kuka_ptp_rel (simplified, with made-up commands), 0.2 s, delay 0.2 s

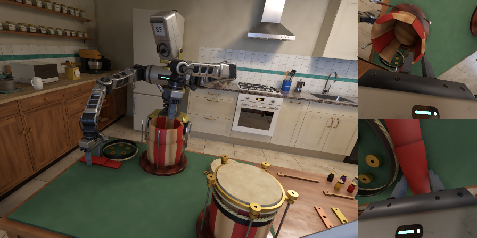R joints 81 18 -108 42 101 -70 -68, 592 -205 23, 0 0 -100, 100 2 0, 54. L joints 112 32 -102 80 110 -88 160, 515 147 286, 4 -8 -100, 92 40 1, 23. Torso joints 476. Base. Camera 1272 341 572, -91 -19 -36, -23 97 8

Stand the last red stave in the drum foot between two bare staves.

R: PTP_REL {A1 2.67, A2 0.75, A3 -2.26, A4 2.22, A5 2.22, A6 -0.44, A7 0.82}
R: GRIP(43.9)
L: PTP_REL {A1 0.19, A2 1.13, A3 1.58, A4 2.37, A5 0.33, A6 0.86, A7 -3.25}
L: GRIP(26.4)
